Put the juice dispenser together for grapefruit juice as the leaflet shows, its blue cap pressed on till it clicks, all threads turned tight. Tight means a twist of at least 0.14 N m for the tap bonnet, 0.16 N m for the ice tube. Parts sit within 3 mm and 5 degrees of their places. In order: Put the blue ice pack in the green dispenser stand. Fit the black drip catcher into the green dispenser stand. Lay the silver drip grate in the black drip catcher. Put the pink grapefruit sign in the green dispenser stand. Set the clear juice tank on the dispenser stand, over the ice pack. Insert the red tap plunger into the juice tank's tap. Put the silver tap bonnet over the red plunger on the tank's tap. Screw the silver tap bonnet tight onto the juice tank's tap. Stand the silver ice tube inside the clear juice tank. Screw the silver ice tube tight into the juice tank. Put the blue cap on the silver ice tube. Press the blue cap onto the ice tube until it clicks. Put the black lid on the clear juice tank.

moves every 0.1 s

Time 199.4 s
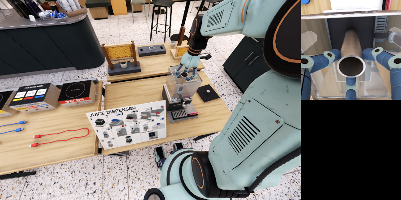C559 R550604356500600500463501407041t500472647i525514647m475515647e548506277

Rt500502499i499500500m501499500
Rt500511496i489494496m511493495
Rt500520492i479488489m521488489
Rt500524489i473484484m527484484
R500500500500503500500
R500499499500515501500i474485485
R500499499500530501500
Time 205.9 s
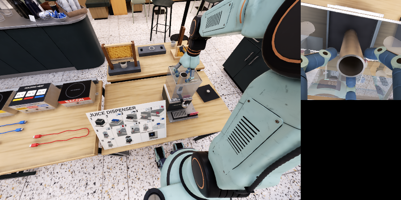C559 R549605356501600500599499484050t500467646i528517646m471517646e548506277

Rt500504500i497498500m504498500
Rt500504500i497497500m504498500
Rt500504500i497498500m504498500
Rt500504500i496498500m504498500
Rt500501500i499499500m501499500
Rt500510496i487492494m513492494
Rt500520491i475485486m524486486
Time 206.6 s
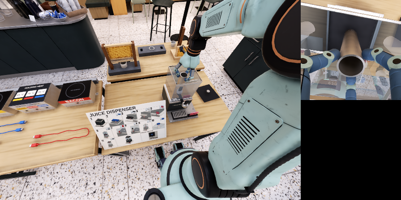C559 R549605356501600500599499484041t500472647i525515647m476514647e548506277

R500500500500502500500t500526487i468481480m531482480
R500499500500514500500
R500499500500528500500i469483481
R500499501500539501500i467485481m528481482
R500499501500546501500i465488481m525478482
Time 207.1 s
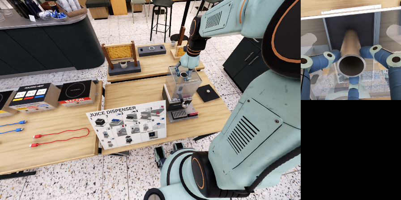C559 R549605356500600500587500450037t500474645i526508646m483519645e548506277

R500499501500549500500i464491480m522474482
R500499500500547500500i463496482m520468482
R499499499500543500500i466502484m517463482
R499499498500535500500i469508487m515459481
R499500498500521500500t500524488i474514490m514457480
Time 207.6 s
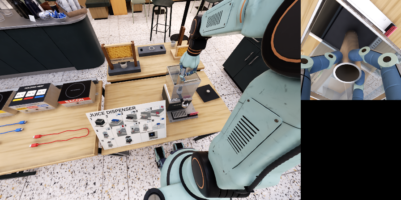C559 R549605357500600500531500405031t500476644i516495640m487526644e548506277

R499501499500508500500i481519495m513454480
Ri482522496
R498501499
Rt501516492i488512498m516463483
Rt500506498i497502500m505486498
Rt500499500i501500500m499500500
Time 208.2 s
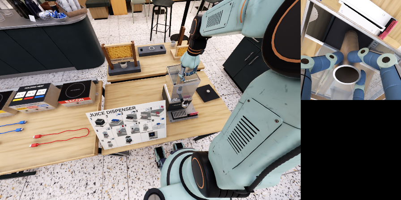C559 R549605356500600500519500402029t500478644i514495639m488527643e548506277

Rt500497500i502502500m497502500
Rt500496499i503503500m495502500
Rt500486501i517517505m484501502
Rt500484502i520521506m480496503
Rt500490502i517527504m487496502
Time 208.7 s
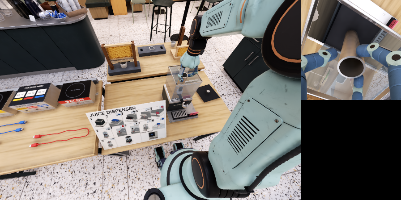C559 R549605356500600500518500402054t500464645i530507644m475529645e548506277

Rt500498501i508517502m493493501
Ri499505501m497493501
Rt500502500i496498500
Rt500501500i496497500
hold
